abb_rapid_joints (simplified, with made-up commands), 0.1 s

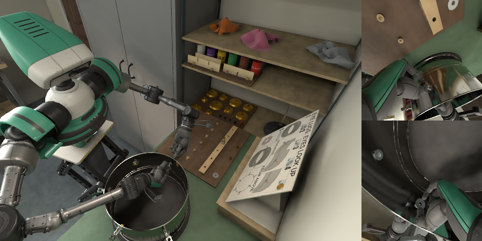R joints 82 61 -96 112 117 -33 132, 460 -36 119, 22 98 1, 1 1 -100, 12, tips 17 28 107, 17 65 107, 6 44 67, -10 42 59, -22 40 54. L joints 44 34 -39 92 96 -81 119, 471 20 115, -15 -99 -4, 0 -4 100, 0, tips 16 -39 124, 16 -53 126, 6 -45 62, -10 -43 56, -22 -42 51. Torso joints 345. Base. Camera 671 -479 833, -24 69 -68, 94 33 0
T_ROB_R: MoveAbsJ [81.8,60.7,-96.0,112.3,116.8,-33.0,131.9], v10, fine, tool0;
T_ROB_R: g_MoveTo 11.9;
T_ROB_R: Set_thumb [16.7,27.8,106.5];
T_ROB_R: Set_index [17.5,65.2,107.3];
T_ROB_R: Set_middle [6.2,44.3,66.7];
T_ROB_R: Set_ring [-9.7,41.7,59.2];
T_ROB_R: Set_little [-21.8,40.4,53.6];
T_ROB_L: MoveAbsJ [44.0,34.4,-39.2,91.7,96.2,-81.4,118.5], v10, fine, tool0;
T_ROB_L: g_MoveTo 0.0;
T_ROB_L: Set_thumb [15.9,-38.6,124.4];
T_ROB_L: Set_index [16.3,-53.1,125.8];
T_ROB_L: Set_middle [6.3,-45.4,62.3];
T_ROB_L: Set_ring [-10.5,-42.7,56.1];
T_ROB_L: Set_little [-22.1,-42.2,50.6];
Set_torso [345.0];
Set_base [0.0,0.0,0.0];

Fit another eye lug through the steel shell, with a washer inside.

T_ROB_R: MoveAbsJ [82.1,60.2,-96.7,112.7,115.2,-31.8,133.8], v40, fine, tool0;
T_ROB_R: g_MoveTo 8.8;
T_ROB_R: Set_thumb [16.3,28.9,105.6];
T_ROB_R: Set_index [17.8,62.1,105.9];
T_ROB_R: Set_middle [6.2,44.2,66.1];
T_ROB_R: Set_ring [-9.8,41.7,59.3];
T_ROB_R: Set_little [-21.1,40.7,52.8];
T_ROB_L: Set_thumb [18.3,-53.2,119.3];
T_ROB_L: Set_index [18.1,-39.6,120.6];
T_ROB_L: Set_middle [6.3,-45.4,62.2];
T_ROB_L: Set_ring [-10.7,-43.0,56.1];
T_ROB_L: Set_little [-21.7,-42.2,50.5];
Set_base [-0.1,0.1,0.0];
